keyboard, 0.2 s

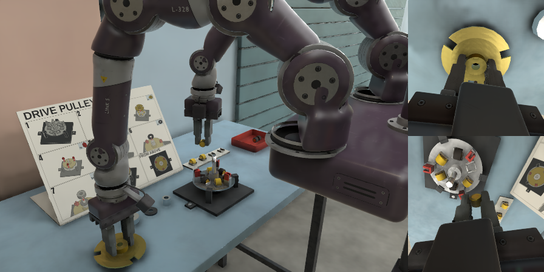R -2 351 871, 0 100 1, -95 -1 30, 19. L -182 476 578, 1 100 0, 68 0 73, 34. Base. Camera 1344, 0 36 93, 100 0 0

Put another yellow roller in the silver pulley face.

R> a4 f15 s20 q3 x9 L> x33
